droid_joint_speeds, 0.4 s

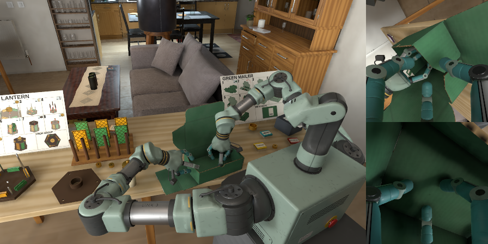R joints 110 13 -124 108 -96 66 159, 438 -35 816, 1 1 -100, 2 100 1, 48, tips 0 -32 145, 27 15 145, -29 16 145. L joints 71 63 -79 117 -72 57 108, 408 134 884, -3 -82 -57, 2 57 -82, 44, tips 0 30 147, 26 -15 147, -26 -15 147. Torso joints 266. Base. Camera -227 502 1605, 74 -37 -56, -44 -90 1

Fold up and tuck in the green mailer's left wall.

[0.00, 0.00, 0.00, 0.00, 0.00, 0.00, 0.01, 0.60, 0.000, 0.000, 0.000, 0.000, 0.000, 0.000, 0.000, 0.000, 0.000, 0.02, 0.09, -0.01, 0.05, -0.04, 0.00, 0.05, 0.68, 0.000, 0.000, 0.000, 0.000, 0.000, 0.000, 0.000, 0.000, 0.000, 0.000, 0.000, 0.000, 0.000]
